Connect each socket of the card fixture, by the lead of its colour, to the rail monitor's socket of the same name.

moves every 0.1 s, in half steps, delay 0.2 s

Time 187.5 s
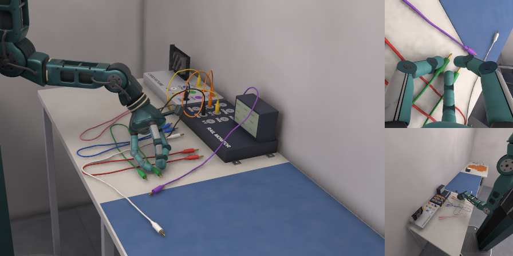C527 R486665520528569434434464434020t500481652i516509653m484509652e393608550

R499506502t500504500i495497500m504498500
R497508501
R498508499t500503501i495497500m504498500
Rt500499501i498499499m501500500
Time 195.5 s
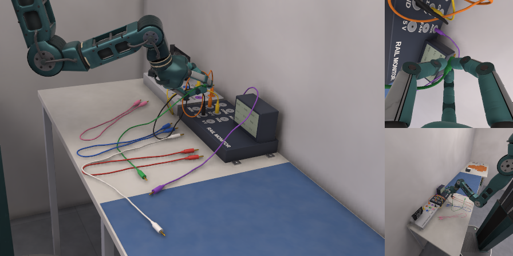C527 R516630575578546543541411521007t500488651i511506651m490506652e415607551

R490502582435444482500
R490502582437444483500
R491502584436444485500
R491500587433446485500
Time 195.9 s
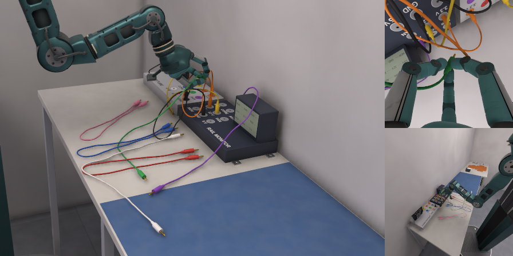C527 R513631596564560549504435576007t500488651i511506651m490506652e419605559

R492500590431448489500
R492500597430450490500
R492502600429452495500t500509496i490494494m512493493
R493516588435460505500
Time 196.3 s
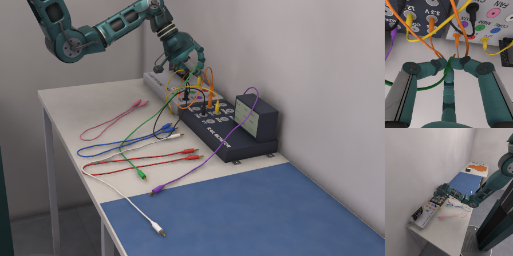C527 R511631612554574540469473591007t500488652i511506651m490506652e423602568

R495530571439470513500
R497548546457482511500t500511495i488493493m514492492
R498564522481492507500t500513493i486492491m516491490
R498566506t500514492i484491490m518490488
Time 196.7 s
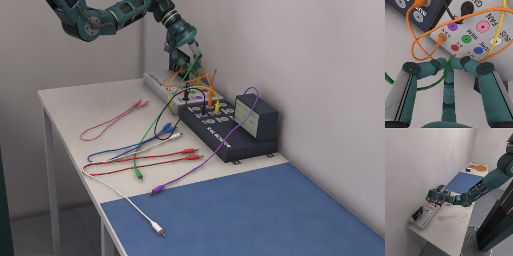C527 R509635630543589514442515580007t500487652i511506651m490506652e431592587

R500548500
R498528499t500513493i485491491m517490489
Rt500509496i489494494m513493493
R500502500
